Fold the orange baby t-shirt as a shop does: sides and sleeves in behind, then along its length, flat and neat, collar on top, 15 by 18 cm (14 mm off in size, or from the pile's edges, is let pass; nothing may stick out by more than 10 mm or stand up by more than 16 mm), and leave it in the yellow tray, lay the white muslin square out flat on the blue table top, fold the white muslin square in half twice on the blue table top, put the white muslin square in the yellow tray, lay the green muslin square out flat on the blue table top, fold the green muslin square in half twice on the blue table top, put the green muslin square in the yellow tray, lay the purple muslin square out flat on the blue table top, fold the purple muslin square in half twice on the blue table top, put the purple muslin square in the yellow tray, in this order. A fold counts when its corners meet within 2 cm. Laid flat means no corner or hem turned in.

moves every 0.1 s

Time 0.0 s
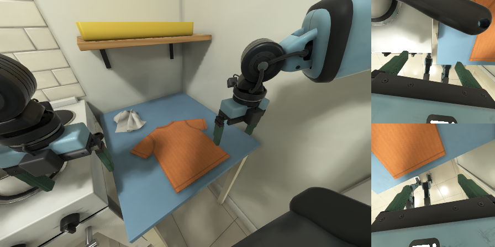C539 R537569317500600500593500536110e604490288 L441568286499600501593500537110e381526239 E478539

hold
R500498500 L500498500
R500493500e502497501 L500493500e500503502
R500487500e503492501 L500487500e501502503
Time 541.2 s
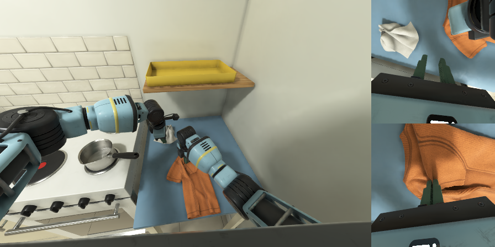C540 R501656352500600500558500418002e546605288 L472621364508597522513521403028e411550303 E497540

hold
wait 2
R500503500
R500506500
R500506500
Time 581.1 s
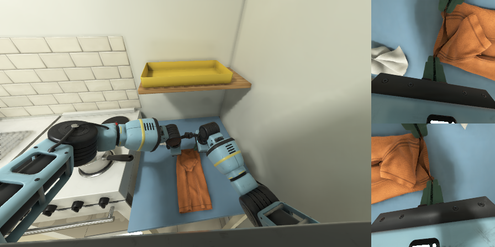C540 R515645366478593529487468594002e559613282 L489645363508594533513532406002e426562305 E497540

R502487482504500500500 L503487482504500500500
R502489481505500501500 L502489481504500500500
R503492481505500501500 L502491480505500501500e493490500
R503494480505500501500 L503494479505500501500e496491500
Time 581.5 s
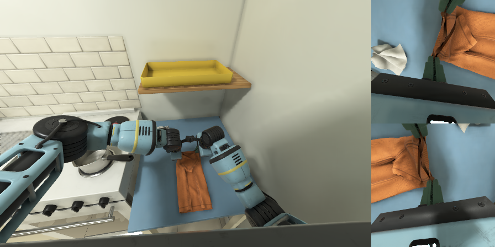C540 R516639357478590536488460591002e563618275 L491639354507591540512539409002e422558305 E497540

R503494478505500501500 L504494478505500501500
R503496478505500501500e506513477 L503496478505500501500
R503497479505500500500 L503497478505500501500
R502499479505500500500 L503498479505500501500
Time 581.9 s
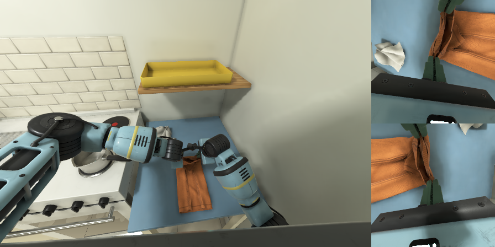C540 R517637348477587543488454588002e566623265 L492637345506588547512546412002e420556305 E497540

R503499480505500501500 L503498480505500501500
R503500481504500501500 L502500481504500501500
R503500482504500500500 L502501482504500500500
R502500484504500500500 L502500483504500500500
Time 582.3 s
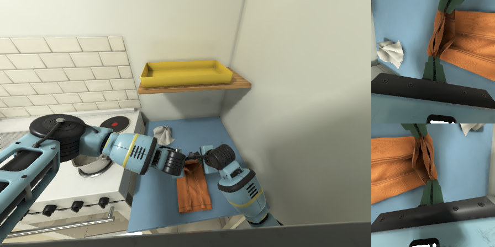C540 R518637340476584548489448585002e570627256 L493636338505585553511552415002e420558305 E497540

R502500485504500501500 L502500484504500501500
R502500486504500501500 L503500486504500501500e507501501
R502500487503500500500 L502500488503500500500
R501500490503500500500 L501500490503500500500
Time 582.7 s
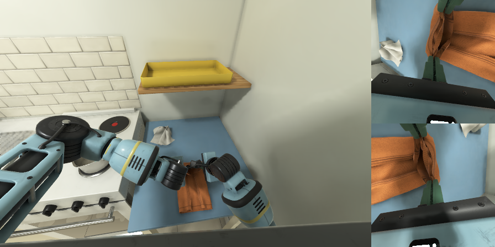C540 R519637333475581553489443581002e573628249 L494637330505581558511557419002e422559305 E497540

R501501492 L501500492
R501501495501500500500 L501501495501500501500
hold
hold
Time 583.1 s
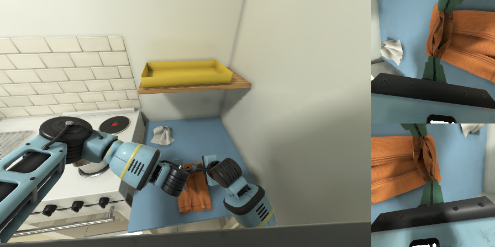C540 R520637331475580555489441580002e575629247 L494637328504580559510559420002e423560306 E497540

L500500500
hold
hold
L500500499
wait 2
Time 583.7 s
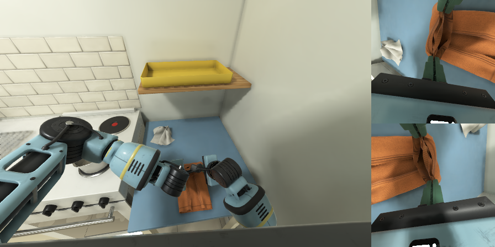C540 R520637331475580555489441580002e575629247 L494637328504580559510559420002e423560305 E497540

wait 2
R500500501 L501500501 B499501500
R501500503 L502500503 B497501501
R502500504 L502500504 B496501501
R503500505 L502500505 B494502501
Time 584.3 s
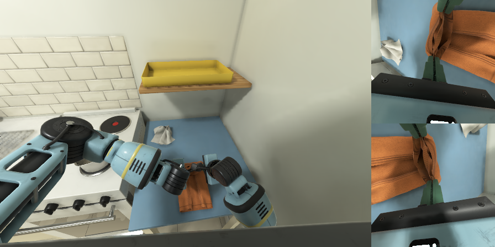C540 R520637332475580555489441580002e575629248 L495637329504580559510559420002e424560306 E497540

R504500507 L504500507 B493503501
R504500508 L504500508 B492503502
R504500509500501500500 L504500509 B491503502
R505500510 L504500510 B490504502
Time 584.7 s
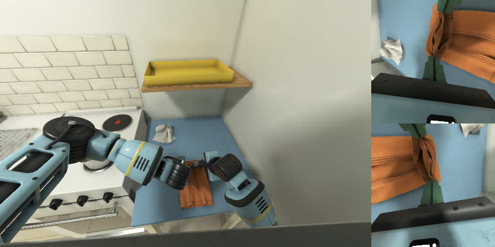C540 R522637336475580555489441580002e576628249 L497637332504580559510559420002e425560306 E497540

R505500511 L505500511500501500500 B489504502
R506500512 L505500512 B487504502
R507500512e499499505 L506500514 B486505502
R507500513501501500500 L507500514 B486505503
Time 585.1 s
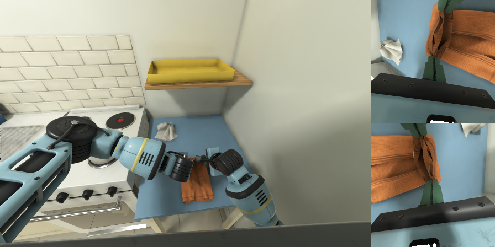C540 R524637341476580555490442581002e576627253 L499637339505580559510559420002e427560307 E497540

R506499514 L507499514 B486505503
R507500515500501500500 L507500515500501500500e507497501 B485505503
R508500515 L507500516e508497501 B485506503
R508500515 L507500515501501500500e508498501 B484506503
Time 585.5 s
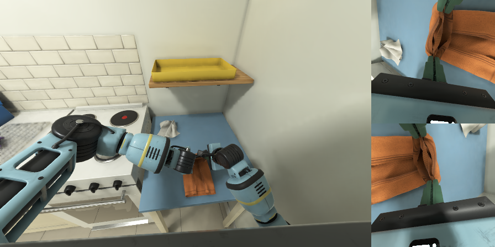C540 R527637348476580555491441580002e576626257 L502637345505581559509559419002e430559307 E497540

R508500515500501500500 L507499516 B484506503
R508500515 L507500516 B484506503
R508499515 L508499516500501500500 B484505503
R507500515 L508500515 B484505503
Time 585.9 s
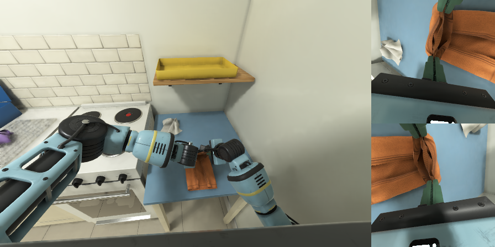C540 R531637354477580555491442581002e577624261 L505637352506580559508559420002e434559308 E497540

R508500514501501500500 L507500515 B485505503
R507500514 L507501514 B486506503
R506500514500501500500 L506500514500501499500 B486505503
R506500513 L506500514 B486505503
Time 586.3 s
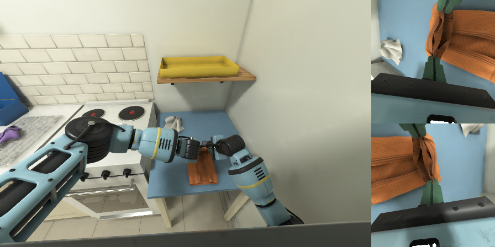C540 R534637360477580556492442581002e578622265 L508637358507580559508559419002e438560307 E497540

R507500511 L507500512 B487504503
R507500511 L507499511 B489504502
R506501510 L505499511 B490504502
R504500510 L504501510 B490504502
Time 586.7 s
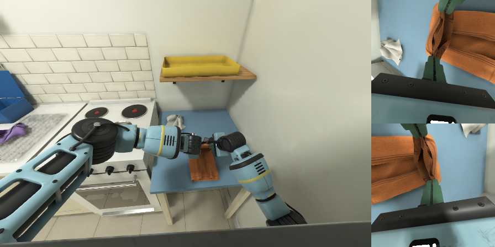C540 R536637365477580556493442581002e578621268 L511637363507580559507559419002e441561307 E497540

R504500508500501500500 L503501508 B491503502
R504499506 L503500506500501500500 B493502501
R503500505 L504500505 B495502501
R502500505 L503500505 B496502501
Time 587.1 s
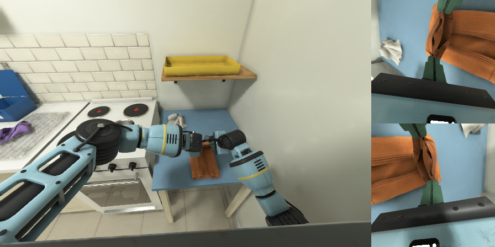C540 R537637368478580556493442581002e578620270 L512637366508580559507558419002e443562306 E497540

R501500503 L501500504 B497501501
R501500501
hold
hold
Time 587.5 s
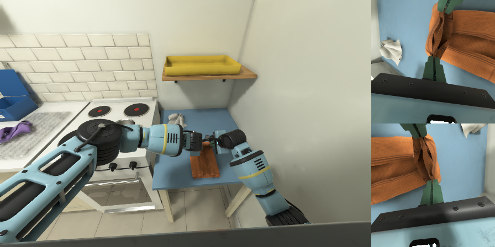C540 R538637368478580556493441581002e578619270 L513637366508580559507558419002e443562306 E497540

hold
hold
hold
hold
hold
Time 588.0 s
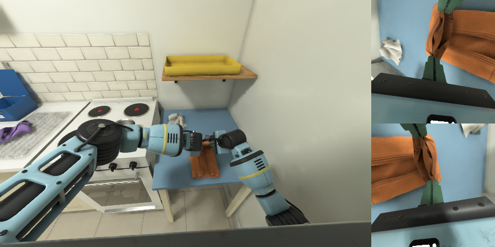C540 R538637368478580556493442581002e578619270 L513637366508580559507558419002e444562306 E497540

R500500497501500500500 L500500497501500500500
R501500493502500500500 L501500493502500500500
R501500490503500500500 L501500490503501500500
R502499489504500501500 L501499488504501499500
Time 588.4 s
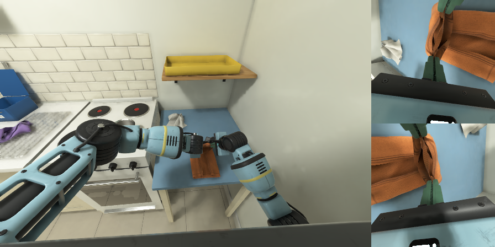C540 R538637366478579557493440580002e579621267 L513637364508579560507560420002e443562306 E497540

R501499487504500501500 L501499487504500499500
R501500485505499501500 L501500485505500500500
R501500484505499501500 L501501484505501500500
R502501483505500501500 L502501483505501499500
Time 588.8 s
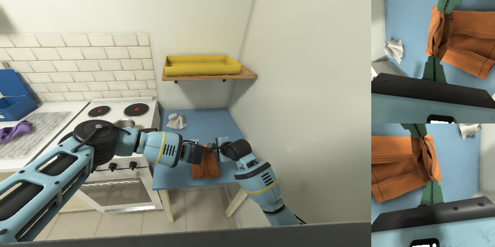C540 R539637360476575562493435576002e582624259 L513637358509575565506565424002e441563306 E497540

R502500484505500501500 L502501483505501499500
R502501483505499501500 L501501483505501499500e500501500
R501502484505499501500 L501501484505501500500
R501503485505499501500 L502501485505501500500
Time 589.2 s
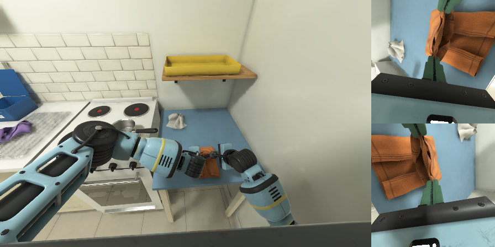C540 R539637352475569568494429570002e586626250 L514637350511569571506571430002e440564306 E497540

R501502486504499502500 L501503485504501499500
R501502488503499502500e503503482 L501502487503501499500
R501502490503499501500 L500502490503501500500
R501502492 L501502492
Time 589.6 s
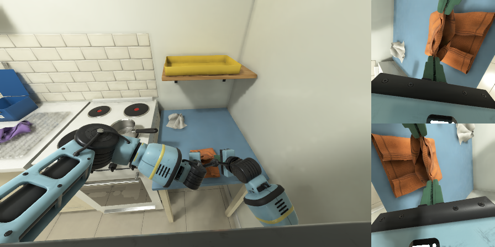C540 R540638347472565570495426567002e587627242 L514638345513566574506574433002e440566305 E497540

L500501496501500500500
R500500499501500500500
hold
hold
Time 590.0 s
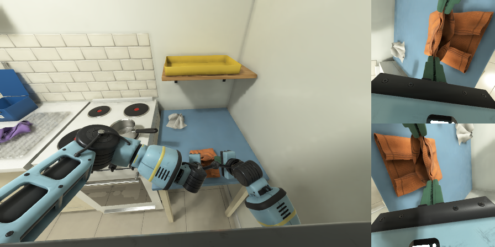C540 R540638345472564572495424565002e588627240 L514638343513565575505575434002e440567305 E497540

hold
hold
hold
L500500500
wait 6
R500500497 L500500497501500500500
R501500495502500500500 L501500494502501500500
R501501492503500500500 L501501492503501499500
R501502491503500500500 L501501491503501499500
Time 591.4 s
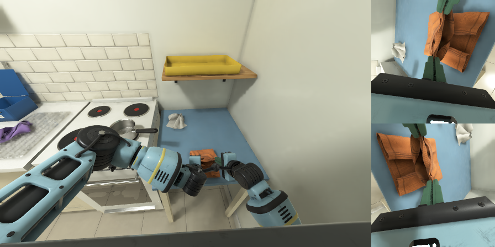C540 R540638343472562573495423564002e588627237 L515638341514563577505577436002e440567305 E497540

R501502491503500501500 L500503491503500500500
R501504491504500501500 L501504491504500500500
R501507491504500500500 L501507491504500500500
R500509491504500500500 L500509491504500501500
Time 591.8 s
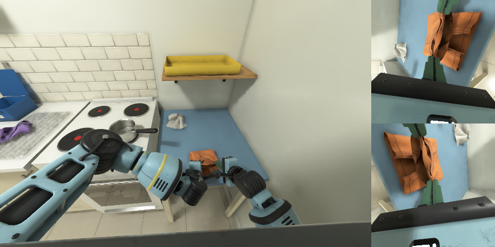C540 R540640340471558576495420560002e589627231 L515640337515559580505580440002e441571304 E497540

R500511492504500500500 L500511492504500501500e508508497
R500512493504500500500 L500512493504500500500
R501512494503500500500 L501511494503500500500
R501512494502500500500 L500511495502500500500
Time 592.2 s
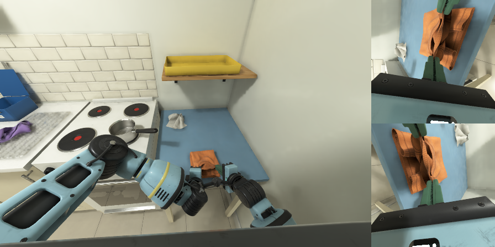C540 R540645337471554579495417555002e589627224 L515645334514555583505583444002e444575303 E497540

R500511495502500501500 L500510497502500500500
R500509497502500501500 L500510497502500500500
R500508498502500500500 L500508497
R501506499 L500506498501500500500
